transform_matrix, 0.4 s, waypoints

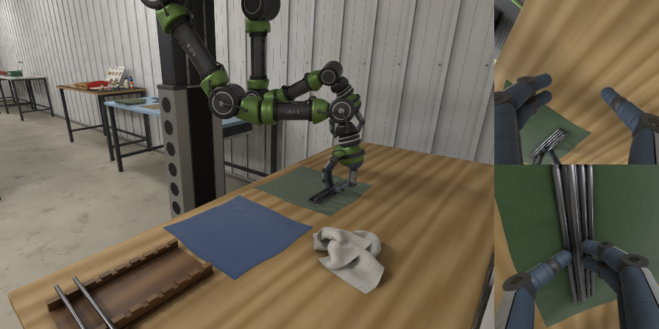R 566 18 886, -31 0 -95, -95 0 31, 12, tips 0 -15 145, 12 15 147, -12 14 147. L 450 298 983, 0 0 -100, 82 57 0, 60, tips 0 39 146, 12 -38 147, -12 -38 147. Base. Camera 980 -808 1279, -65 68 -34, 73 69 -1
right matrix: 0.001 -0.952 -0.306 0.566 -1.000 -0.001 0.001 0.018 -0.001 0.306 -0.952 0.886; gripper: 0.012; thumb: 0.000 -0.015 0.145; index: 0.012 0.015 0.147; middle: -0.012 0.014 0.147
left matrix: -0.574 0.819 0.004 0.450 0.819 0.574 0.000 0.298 -0.003 0.003 -1.000 0.983; gripper: 0.060; thumb: 0.000 0.039 0.146; index: 0.012 -0.038 0.147; middle: -0.012 -0.038 0.147
base: 0.000 0.000 0.000

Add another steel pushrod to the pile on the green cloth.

right matrix: 0.001 -0.953 -0.302 0.567 -1.000 -0.001 0.000 0.016 0.000 0.302 -0.953 0.896; index: 0.012 0.014 0.147
left matrix: -0.574 0.819 0.004 0.450 0.819 0.574 0.001 0.298 -0.002 0.004 -1.000 0.983
